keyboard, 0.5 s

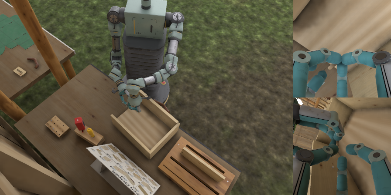R -80 1252 713, 51 22 -83, -12 97 19, 16, tips 0 -16 147, 14 8 147, -13 8 147. L -48 1255 665, 4 99 -15, 53 -15 -83, 1, tips 0 7 132, 8 -5 133, -8 -4 133. Base. Camera 2141, 2 86 52, 100 -2 0

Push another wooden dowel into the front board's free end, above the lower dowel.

R> d4 r3 s6 i1 q2 j1 L> x1
